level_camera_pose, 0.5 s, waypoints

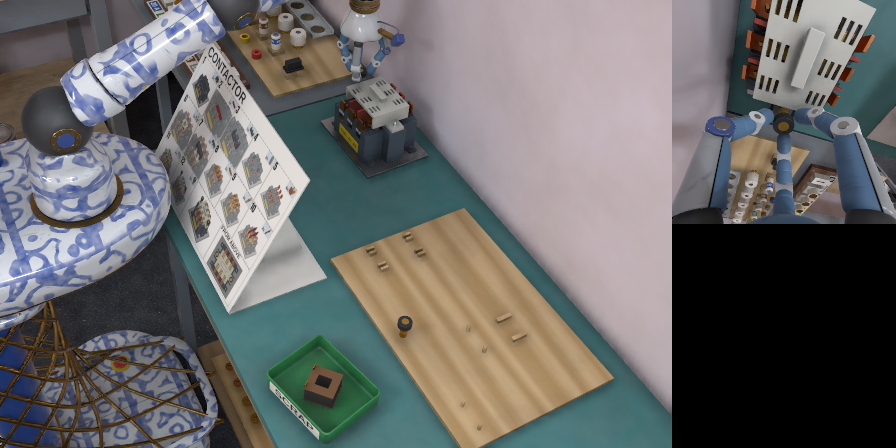R 95 1018 1398, 1 100 -1, -96 0 -30, 29, tips 0 -23 147, 20 11 147, -19 11 147. Base. Camera 2006, 3 73 68, 100 -4 0
R524754600501600499404500470029t500500500i500500500m500500500 B500500500

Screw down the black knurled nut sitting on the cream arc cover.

R524755600501600499400501495007t500503500i496498500m505497500
